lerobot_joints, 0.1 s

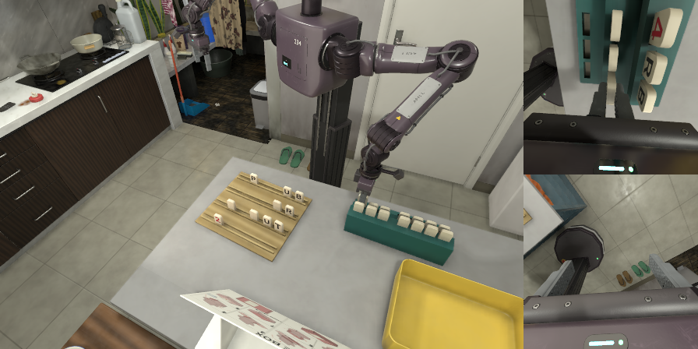R joints 7 132 2 124 -70 39 130, 354 -370 390, 0 0 -100, 0 -100 0, 110. L joints 74 123 -110 127 -58 -12 27, 168 464 114, 0 0 -100, 88 47 0, 11. Torso joints 836. Base. Camera 825 894 943, -36 -63 -69, -83 55 -6
{"right_j1.pos": 6.5, "right_j2.pos": 132.5, "right_j3.pos": 1.7, "right_j4.pos": 124.4, "right_j5.pos": -69.9, "right_j6.pos": 39.1, "right_j7.pos": 129.8, "right_grip.pos": 100, "left_j1.pos": 74.3, "left_j2.pos": 123.2, "left_j3.pos": -110.1, "left_j4.pos": 126.9, "left_j5.pos": -57.5, "left_j6.pos": -11.8, "left_j7.pos": 26.5, "left_grip.pos": 10, "t1.pos": 835.9, "forward.pos": 0.0, "left.pos": 0.0, "turn_left.pos": 0.0}

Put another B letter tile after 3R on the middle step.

{"right_j1.pos": 6.7, "right_j2.pos": 132.5, "right_j3.pos": 1.7, "right_j4.pos": 124.5, "right_j5.pos": -69.9, "right_j6.pos": 39.1, "right_j7.pos": 129.8, "right_grip.pos": 100, "left_j1.pos": 74.2, "left_j2.pos": 122.7, "left_j3.pos": -111.0, "left_j4.pos": 126.4, "left_j5.pos": -56.5, "left_j6.pos": -12.1, "left_j7.pos": 26.4, "left_grip.pos": 0, "t1.pos": 835.9, "forward.pos": 0.0, "left.pos": 0.0, "turn_left.pos": 0.0}
